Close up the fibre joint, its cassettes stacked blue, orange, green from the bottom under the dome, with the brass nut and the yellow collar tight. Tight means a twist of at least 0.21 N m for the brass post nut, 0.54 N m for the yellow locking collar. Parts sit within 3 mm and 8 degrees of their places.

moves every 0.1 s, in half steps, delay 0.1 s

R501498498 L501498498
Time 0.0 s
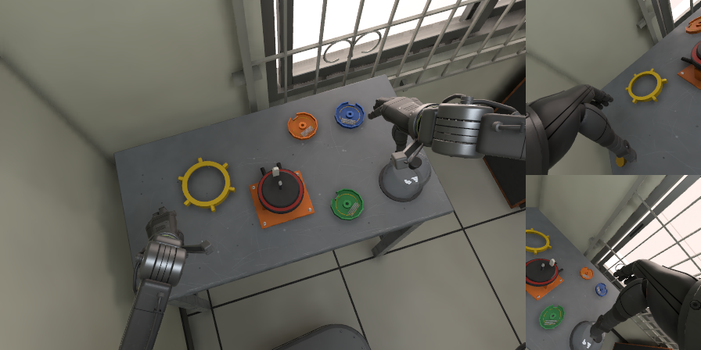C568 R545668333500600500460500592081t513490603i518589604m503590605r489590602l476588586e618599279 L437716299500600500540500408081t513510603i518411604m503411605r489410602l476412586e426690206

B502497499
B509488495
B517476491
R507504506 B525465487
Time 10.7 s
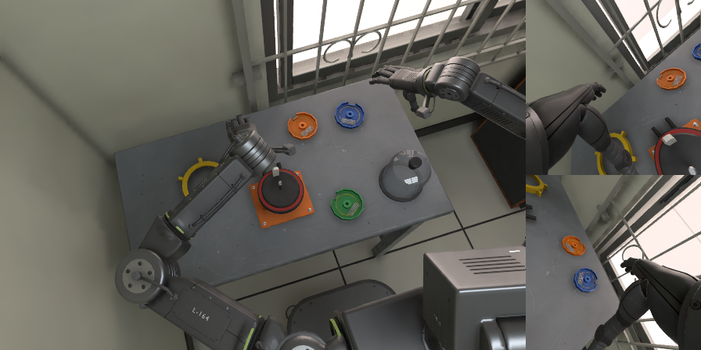C568 R567721385502600504428498569081t513469589i518610590m503611591r489611587l474605570e646695330 L478716350500600500530500404081t512531589i518390590m503389591r489389587l474395569e436682271

hold
hold
hold
R501498496
hold
hold
R501498496
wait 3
R486516504500492500500t500504504i500494505m500495504r500495504l501497504 L481508478500502500500e485486473
R469536514502484501500t500509508i500488509m500489508r500490508l502493508e485506508 L458518457500506500500t500498503i500503503m500504503r500503503l501502502e474474438
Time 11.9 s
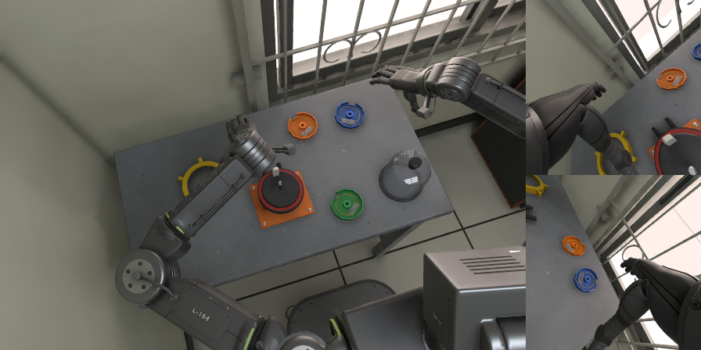C568 R567720385502600504428498569081t513469589i518610590m503611591r489611587l474605570e646694330 L478716350500600500530500404081t512531589i518390590m503389591r489389587l474395569e436682271

R447564524502468499500t500511509i500487509m500487509r500488509l502491510e452530522 L427530427500510500500t500492507i500509507m500509507r500508507l502506507e457470396
R430582534504452499500t500509506i500493504m500494504r500490508l501494506 L407538404500514500500t500489509i500513509m500513509r500511509l502509510e456490363
R418598539506442500500t500506504i500496503m500495504r500495503l501495504 L394544392501516498500t500490507i500513509m500513509r500512509
R417602541508438500500r500497502l500497502 L389548387501520498500t500493504i500512508m500513508r500512508l501510509
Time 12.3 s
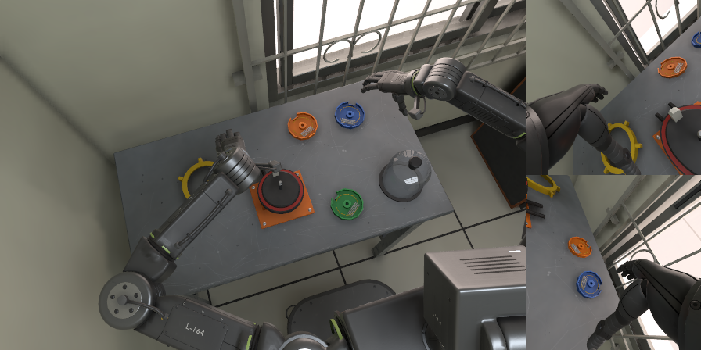C568 R559731389502600505416498554081t512480598i518598599m503600599r489599597l476596579e637700334 L467721339499600500524500403081t512523596i518399597m503399599r489398595l476401577e428679250

R427594537508448500500t500503501i500494502m500496501 L390548385498520499500i500511506m500512505r500513506l500511508
R439576530506460502500t500494496i500499501m500498501 L390548385500522500500t500496502i500513505m500513503r500513504l500510507
R461550518504476501500t500498499 L390548385500522500500t500495503i500513503m500512501r500512502l500509506
R481524509t500507502i500497501m500498500 L388548384500522500500t500493504m500511500r500511500l501508504
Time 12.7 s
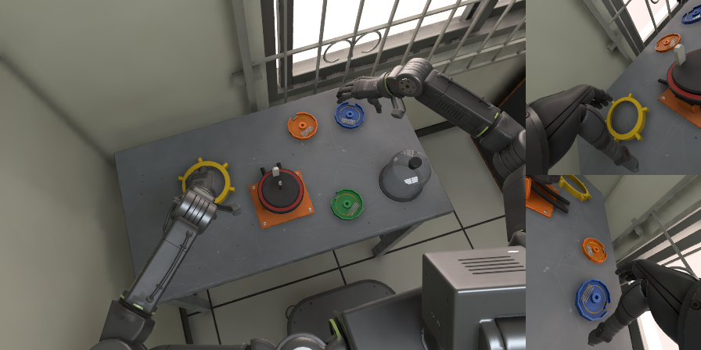C568 R547745396499600508404497528081t513480598i518595601m503596601r489597598l477592583e623705337 L448729321500600500512500401081t512517600i518414605m503414605r489413602l476413586e428681223

Rt501525507i499487503m500493501 L388546384500522500500t500493503i500509500m500512500r500512500l501507503
Rt500501501i500501499m500501500 L387546386499522502500t500490503i500511500m500512500r500511500l500509503
Rt500494498l499503497 L387548386499520502500t500488502i500511500m500505500r500506500l500506502e531498415
L390546389499518502500t500488501i500504500m500505500r500505500l499505501e528502431
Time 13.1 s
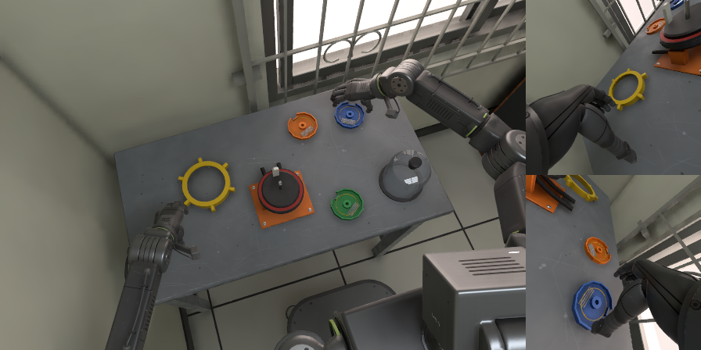C568 R545747396499600509403497525081t513494603i517588603m503592602r489597598l477592583e622706337 L433736305501600500501500400071t512509603i518425605m503427605r489426602l478424591e432681208

L402542399500516500500t500487500i500504500m500503500r500504500l499502499e523506448
L418534416500512500500t500489500l499500499e518506468
L447522445t500497500i500503500l500500499e509504484
L473510471499504502500t501482499i500511499m500506499e504502495
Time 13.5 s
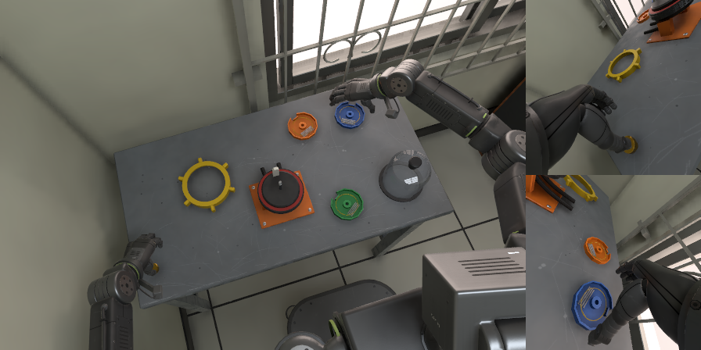C568 R545747396499600509403497525081t513482599i518596600m503597602r489597598l476593582e622706337 L416743289501600500492500400050t512494605i518432606m503432605r489431602l477431592e436681198

Lt500497500i500500499m500501500e501500498
Lt501485498i500506499m500503499
Lt500505500i500494500m500497500
hold
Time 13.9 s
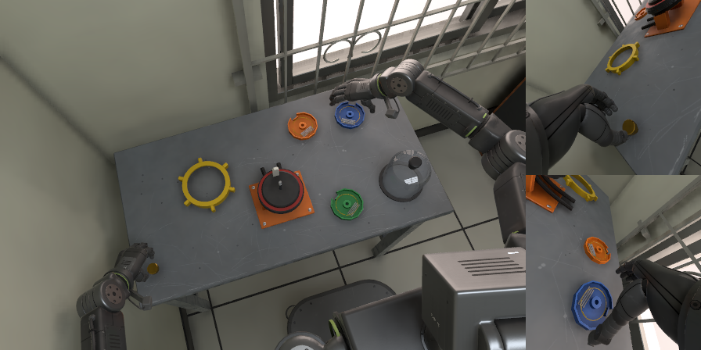C568 R545747396499600509403497525081t513482599i518596600m503597602r489597598l476593582e622706337 L412744285500600500490500400034t513483604i518437605m503435605r489432602l477430592e437681197

Lm500497501
hold
L505496497t500501500
R504498499
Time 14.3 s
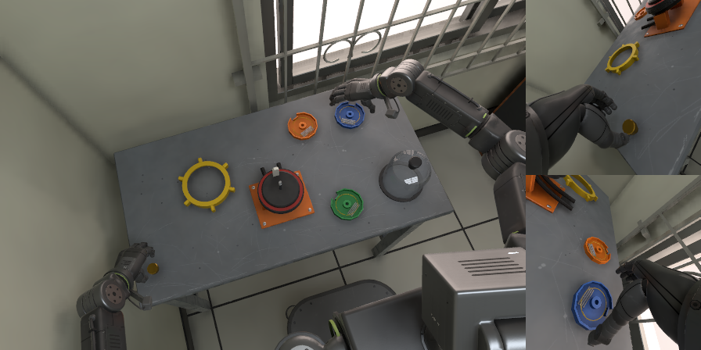C568 R545747396499600509403497525081t513482599i518596600m503597602r489597598l476593582e622706337 L412744285500600500490500400044t513489604i518432605m503432605r489432602l477430592e437681197

hold
L502498499
hold
hold
R502518501
